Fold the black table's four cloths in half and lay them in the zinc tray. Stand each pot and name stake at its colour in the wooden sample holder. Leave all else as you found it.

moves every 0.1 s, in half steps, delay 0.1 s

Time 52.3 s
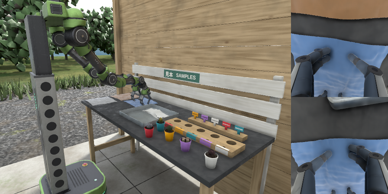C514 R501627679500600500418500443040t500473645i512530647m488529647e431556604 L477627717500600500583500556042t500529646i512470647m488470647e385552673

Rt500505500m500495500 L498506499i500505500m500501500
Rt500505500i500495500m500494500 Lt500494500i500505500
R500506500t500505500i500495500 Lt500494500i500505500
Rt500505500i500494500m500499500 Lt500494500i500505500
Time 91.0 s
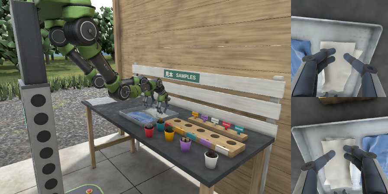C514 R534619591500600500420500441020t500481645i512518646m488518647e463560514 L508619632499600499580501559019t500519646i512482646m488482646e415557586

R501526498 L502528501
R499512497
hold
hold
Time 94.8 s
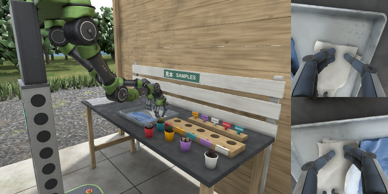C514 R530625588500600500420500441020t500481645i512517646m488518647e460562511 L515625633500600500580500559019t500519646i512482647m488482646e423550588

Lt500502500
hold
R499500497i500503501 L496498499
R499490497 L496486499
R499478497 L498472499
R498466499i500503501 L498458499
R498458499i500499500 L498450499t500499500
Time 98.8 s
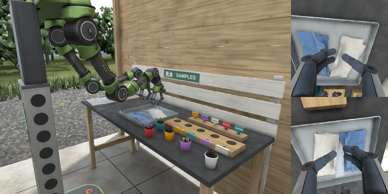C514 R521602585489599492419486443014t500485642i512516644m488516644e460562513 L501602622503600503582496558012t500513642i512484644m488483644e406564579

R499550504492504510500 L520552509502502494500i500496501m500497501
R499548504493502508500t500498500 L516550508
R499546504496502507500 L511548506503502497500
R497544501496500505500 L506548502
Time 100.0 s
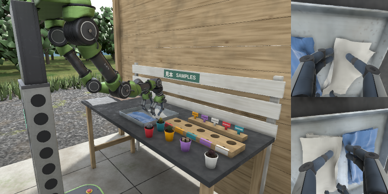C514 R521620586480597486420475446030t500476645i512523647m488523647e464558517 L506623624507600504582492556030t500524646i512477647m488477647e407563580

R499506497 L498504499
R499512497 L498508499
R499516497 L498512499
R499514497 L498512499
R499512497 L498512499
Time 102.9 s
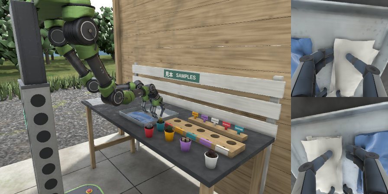C514 R525625589506600505418508444031t500475646i512523647m488523647e454566507 L506625624507600504582492556030t500524646i512477646m488477646e407563580

Li500499501
R498498499 L498496499
R501492498 L498490499
R504486501t500494499i500507500m500507500 L499484502t500506500i500492500m500493500
R507484504i500506500 L503484503i500493500m500495500
R510486508t500495500m500505500 L503488503500500500500i500496500
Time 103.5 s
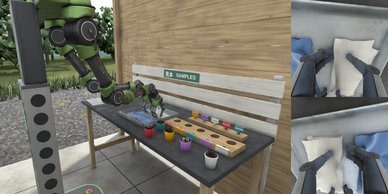C514 R525625589507600505418508444033t500475646i512524646m488524647e454566507 L506625624507600504582492556033t500525646i512475647m488475647e407563580

R512492508t500498500 L505494504499500502500i500499500
R510498508 L505498504
R505502504 L503502503499500504500
R502506501 L499506502
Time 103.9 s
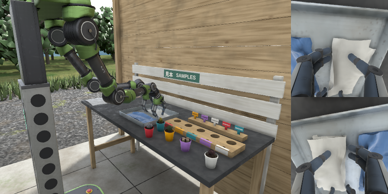C514 R528623590507600505418508444042t500470645i512529646m488529647e456565509 L507623625506600504582493556042t500530646i512471647m488471647e409562581

R498508499 L498508499
R498506499 L498506499
hold
hold
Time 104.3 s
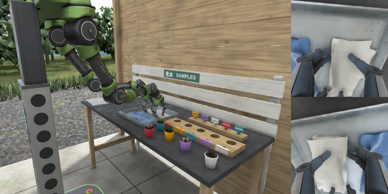C514 R528625590507600505418508444042t500470645i512529646m488529647e456564509 L507625625505600503583494556042t500530646i512471647m488471647e410562581

L498500499
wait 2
R499502497 L499500497
R499506497 L499504497
R499508497 L499508497
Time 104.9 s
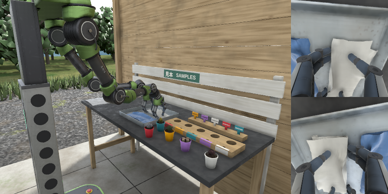C514 R528625590507600505418508444042t500470645i512529646m488529647e456564510 L507625625505600504583494556042t500530646i512471647m488471647e410562581

R498508499 L498508499
L498510499
R500504500 L498508499
L498506499
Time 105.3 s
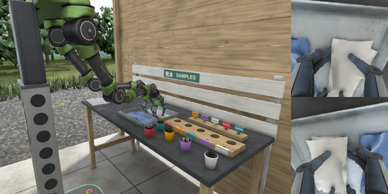C514 R528625590507600505418508444042t500470645i512528646m488529646e457564510 L507625625505600504583494556042t500530646i512471647m488471646e410561581

Ri500501501
Rt500502500i500499500m500499500 L498504499t500497499i500502500m500501500
Rt500509498i500494499m500494499 Lt500491498i500506499m500506499
Rt500516495i500488497m500488497 Lt500485495i500512497m500511497
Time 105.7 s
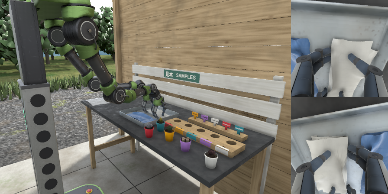C514 R528625590506600505418508444041t500471645i512529646m488529646e457564510 L507625625504600503583495556040t500529645i512471646m488471646e410561581

Rt500518494i500485497m500485497 Lt500483495i500514497m500514497
Rt500510497i500490498m500490498 Lt500489497
R497500497t500490504i500506502m500506502 L498500499t500509504i500494503m500495503
R497500497t500488505i500507503m500507503 L499500497t500511505i500494503m500494503
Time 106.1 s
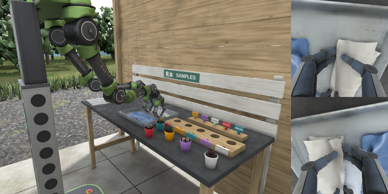C514 R528626591507600505418508444011t500487641i512516644m488516644e457564510 L507626625504600503583494556011t500512641i512484644m488484644e410561581

Rt500490504 Li500493503m500493503
R498504499t500501500i500501501m500501501 L497506497t500500501i500499501m500499501
Rt500511497i500495499m500495499 L496506499t500494499i500502500m500502500
Rt500518494i500489497m500489497 Lt500489497i500506499m500506499
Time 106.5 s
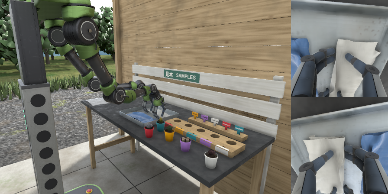C514 R528626590507600505418508444026t500478645i512520645m488520645e457564510 L507626625505600504583494556024t500522645i512480646m488481646e410561581

Rt500517493i500488496m500488496 Lt500501500i500499501m500498501
Rt500518492i500485495m500485495 Lt500500501i500500501m500500501
Rt500509497i500491498m500491498 Lt500495498i500504499m500504499
R499502497t500502501i500497500m500496500 Lt500487496i500508498m500508498
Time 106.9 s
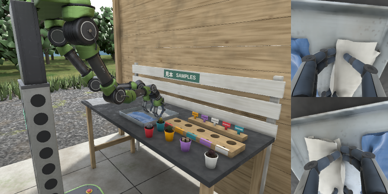C514 R528627590507600505418508444000t500494639i512509642m488510643e457564510 L507626625505600504583494556018t500518645i512483645m488483645e410561581

Rt500499502i500500501m500499500 Lt500490496i500507498m500507498
Rt500497503i500501502m500500501 L498502499t500497499i500503500m500503500
Rt500496503i500502502m500501501 Lt500502501i500500501m500500501
Rt500496502i500503502 L498502499t500504503i500498502m500498502
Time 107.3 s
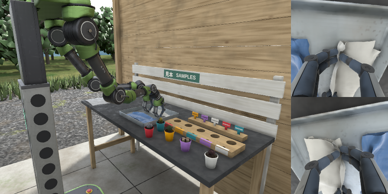C514 R528626590507600505418508444001t500492642i512509643m488510644e457564510 L507626625505600504583494556002t500508641i512489644m488489644e410561581

Rt500497502m500502502 L498504499i500497502m500497502
Rt500497502 Lt500503502
Rt500497502i500504503m500503502
Rt500497501i500504502 Lt500502501
Rt500495501i500505502m500504501 Lt500503501i500497502m500496502
Rt500494501i500507502m500506501 Lt500505502i500496502m500495502
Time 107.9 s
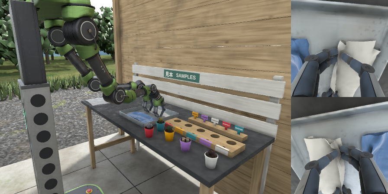C514 R528626590507600505418509444004t500489644i512509644m488510645e457564510 L507626625505600504583494556006t500512644i512488645m488489645e410561581

Li500495502
R499504497t500495502i500508503m500506502 Lt500505501i500495502m500494502
Rt500496501i500509503m500506502 L497506497t500505501i500494502m500494502
Rt500501500i500503502m500501501 Lt500502501i500496502m500496502
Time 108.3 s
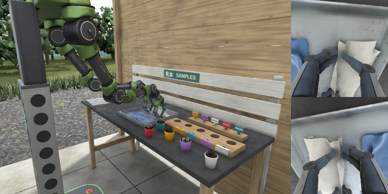C514 R528626591507600505418509444011t500484645i512511644m488513645e457564510 L507626625505600504583494556010t500515645i512488645m488487645e410561581

Rt500507497i500498500m500497499 L497506497i500497501
Rt500512495i500494498m500493498 Lt500494498i500502500m500501500
Rt500512495i500494498m500492497 Lt500490496i500506498m500505498
R498502499t500514494i500490497m500489496 L496504499t500484493i500511496m500510496
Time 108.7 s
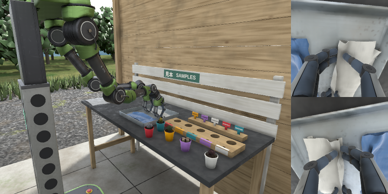C514 R528626590507600505418508444004t500489643i512509644m488511645e457564510 L507626625505600504583494556011t500516645i512487646m488487646e410561581

Rt500513494i500490496m500489496 L498504499t500483492i500513495m500513495
R498502499t500511495i500491497m500490497
Rt500509496i500492497m500492497 Lt500490495i500509497m500507498
R499504497t500507497i500493498m500494498 L498502499t500492497i500508498m500505499
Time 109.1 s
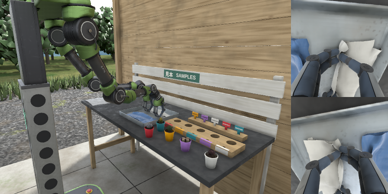C514 R528626590507600505418508444000t500494641i512507644m488507644e457564510 L507626625505600504583494556000t500507642i512492644m488494643e410561581

Rt500506498i500495499m500495499 L498504499t500493497i500507498m500504499
Rt500504499i500496499m500497499 Lt500494498i500505498m500503499
Rt500503499i500497499m500498499 Lt500496499i500504499m500501500
Rt500508496i500493497m500494497 Lt500491496i500508498m500505498
Rt500511495i500491497m500491497 Lt500488494i500510496m500508497
Rt500518490i500485493m500485493 Lt500481488i500517492m500514493
Rt500521487i500482491m500483491 Lt500478486i500519491m500517492
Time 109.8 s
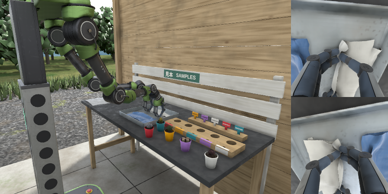C514 R528626590507600505418508444000t500493642i512507644m488507644e457564510 L507626625505600504583494556000t500507643i512492644m488494644e410561581

Rt500522487m500482491 Lt500478486i500519491m500517491
hold
L498504499
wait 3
R500492500499500502500 L500494500
R502482501497500503500 L500482500497500501500
R506470502497502503500 L502470501
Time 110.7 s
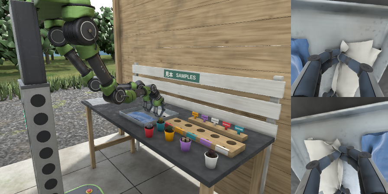C514 R528626590507600505418508444000t500494642i512506644m488507644e457564510 L507627625505600504583494556000t500506642i512494644m488495644e410561581

R506462502497502503500i500482491 L501462503497500501500
R505458504497500503500 L501458503
R505456504497500503500 L503456503499500502500
R507456504497500503500 L503454503499500504500
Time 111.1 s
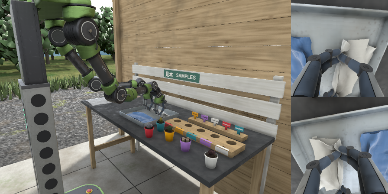C514 R529621591505600503417505444000t500494642i512506644m488507644e458563511 L508621626504600502583495556000t500506642i512495644m488495644e411561582

R509454505499500504500 L505454504
R510452508499498504500 L505452504497498503500
R510452508499498504500 L505450504
R511450506497498503500 L505448504497498503500
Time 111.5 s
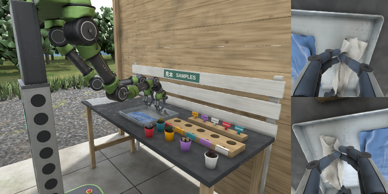C514 R530614592502600502417503444000t500494642i512506644m488507644e460561514 L509614626502600501583497556000t500506642i512495644m488495644e412560583

R511448506 L505448504
R511446506499498502500 L505446504499498504500
R507448504499498502500 L501446503
R499448497499498502500 L491446495499498502500
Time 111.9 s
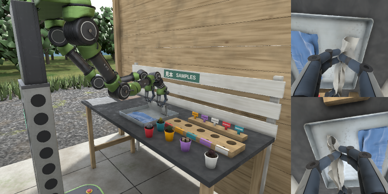C514 R532605593501600501418501443000t500494642i512506644m488507644e463559516 L510605627501600500582499557000t500506642i512495644m488495644e415558584

R488446492497498501500 L481448487
R480448485 L475448481500498500500
R475448481500498500500 L471452480
R472456478500498500500 L470458477500496500500
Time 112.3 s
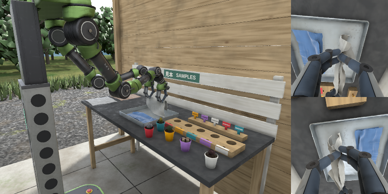C514 R531596593500600500419500442000t500494642i512506644m488507644e463558517 L508596626500600500581500558000t500506642i512495644m488495644e415558583

R468464475 L466464476
R461478470 L460478470
R454490466 L454488466
R451496465 L451496465
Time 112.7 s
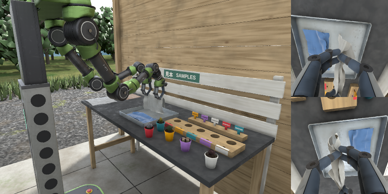C514 R526590589500600500419500441000t500494642i512506644m488507644e461561514 L503590622500600500580500559000t500506642i512495644m488495644e411561581

R449498462 L449498464
R449498462 L449500462
R449500462 L449500462
R451500463 L449498462
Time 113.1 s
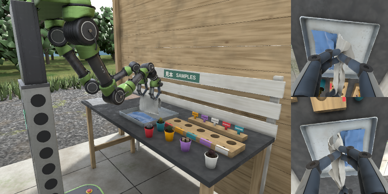C514 R518590583500600500419500441000t500494642i512506644m488507644e455565508 L494590616500600500580500559000t500506642i512495644m488495644e404565577

R451500465 L449498464
R451498465 L451498465
R451498465 L451500465
R453498463 L451500465
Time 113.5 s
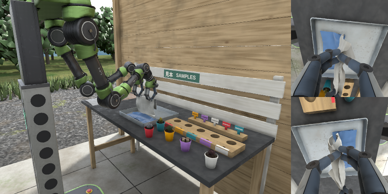C514 R510590577500600500419500441000t500494642i512506644m488507644e449569502 L486590610500600500580500559000t500506642i512495644m488495644e397569574

R453500463 L453500465
R453500463 L453498465
R453500465 L453500465
R454500466 L454498466
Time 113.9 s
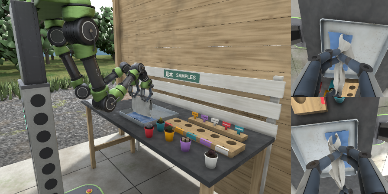C514 R502590571500600500419500441000t500494642i512506644m488507644e444572496 L478590604500600500580500560000t500506642i512495644m488495644e389572570

R456500466 L456500466
R458500467 L458498469
R460498470 L458500469
R459498472 L460498470
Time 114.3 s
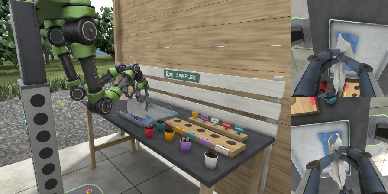C514 R495590565500600500419500441000t500494642i512506644m488507644e439574490 L471590598500600500580500559000t500506642i512495644m488495644e382574568

R461498472 L459500472
R463500473 L463498473
R463500473 L463500473
R466500474 L465498473
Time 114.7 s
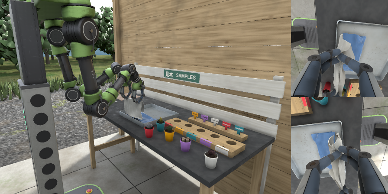C514 R488590561500600500419500441000t500494642i512506644m488507644e435575485 L464590593500600500580500559000t500506642i512495644m488495644e376575565

R468500475 L466500476
R470498477 L470498477
R472498478 L473500480
R480498485 L482498485
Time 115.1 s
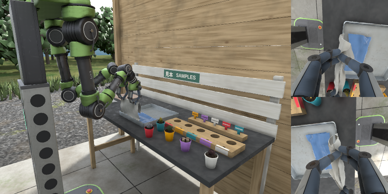C514 R483590557500600500419500441000t500494642i512506644m488507644e432576480 L459590589500600500580500560000t500506642i512495644m488495644e370576564

hold
hold
L498500499
hold
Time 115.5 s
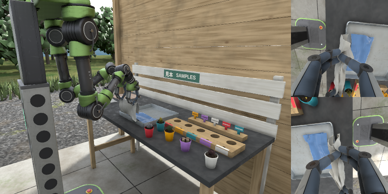C514 R480590555500600500419500441000t500494642i512506644m488507644e431576478 L456590587500600500580500559000t500506642i512495644m488495644e368576563

hold
hold
hold
hold
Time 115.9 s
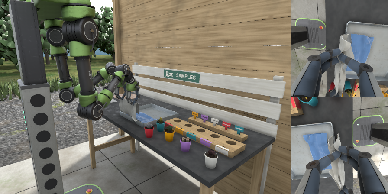C514 R480590555500600500419500441000t500494642i512506644m488507644e431576478 L456590588500600500580500559000t500506642i512495644m488495644e368576563

L498498499
hold
hold
hold
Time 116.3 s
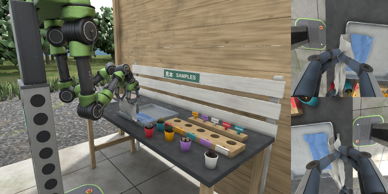C514 R480590555500600500419500441000t500494642i512506644m488507644e431576478 L456590588500600500580500559000t500506642i512495644m488495644e368576563

hold
R495504496 L495504496
R492508493 L492508493
R489512490 L486512491
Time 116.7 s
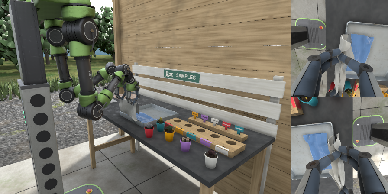C514 R480590555500600500419500441000t500494642i512506644m488507644e431576478 L456590587500600500580500559000t500506642i512495644m488495644e368576563

R487512489 L484512491
R485514489500498500500 L484514491
R485516489 L485514489
R485516489 L485516489
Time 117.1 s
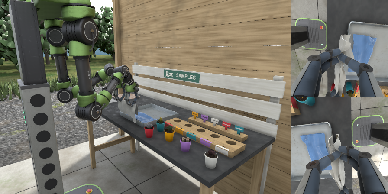C514 R478592553500600500419500441000t500494642i512506644m488507644e429576475 L454592586500600500580500559000t500506642i512495644m488495644e364576563

R485518489 L485516489
R485516489 L485518489
R484518486 L483518488
R484518486 L481518487
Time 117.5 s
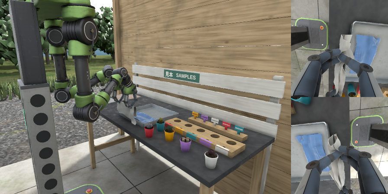C514 R476595552500600500420500440000t500494642i512506644m488507644e428576471 L452595584500600500580500559000t500506642i512495644m488495644e361576562

R483520488 L483518488
R486520491 L486520491
R492524493 L491524495
R501526498 L498526499
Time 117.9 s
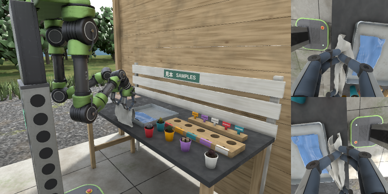C514 R473599550500600500420500440000t500494642i512506644m488507644e426576467 L449598582500600500580500559000t500506642i512495644m488495644e356576562

R506528502 L503528503
R508524507 L508524507
R512520508 L511520510499500502500
R517512512499500502500 L516512514
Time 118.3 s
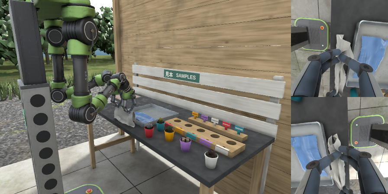C514 R474603550500600500420500440000t500494642i512506644m488507644e425576466 L450603583500600500580500559000t500506642i512495644m488495644e355576561

R522506516 L522506516499500502500
R525502519499500502500 L525500519497500501500
R527500520499500502500 L527500520497500503500
R527500520497500503500 L525500519
